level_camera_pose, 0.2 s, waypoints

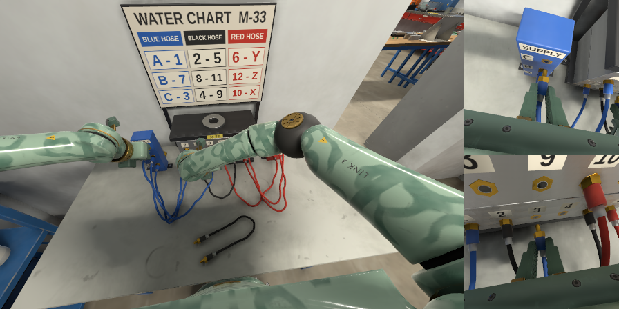R -84 522 390, 15 81 57, 96 -26 12, 14. L -314 416 360, -7 84 54, 99 0 12, 14. Base. Camera 580, 0 75 67, 100 0 0
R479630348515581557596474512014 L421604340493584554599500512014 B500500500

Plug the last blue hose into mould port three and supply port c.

R479631352515581557596474512000 L421605344493584553599500512000
